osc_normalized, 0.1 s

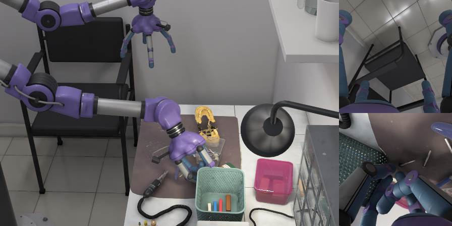R 832 -479 28, 43 -48 -76, 75 66 0, 5, tips 0 -12 179, -26 0 113, 0 12 179, -22 0 179. L 736 258 130, 0 0 -100, 0 -100 0, 195, tips 0 110 179, 110 0 179, 0 -110 179, -110 0 179. Camera 533 -1718 1186, 12 81 -57, 99 -16 -2

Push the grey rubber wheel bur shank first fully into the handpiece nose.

[0.003, -0.002, -0.018, 0.000, 0.000, 0.000, 0.95, 0.000, 0.000, 0.000, 0.000, 0.000, 0.000, 0.000, 0.000, 0.000, 0.000, 0.000, 0.000, 0.000, 0.000, 0.000, 0.000, 0.000, 0.000, -1.00, 0.000, 0.000, 0.000, 0.000, 0.000, 0.000, 0.000, 0.000, 0.000, 0.000, 0.000, 0.000]
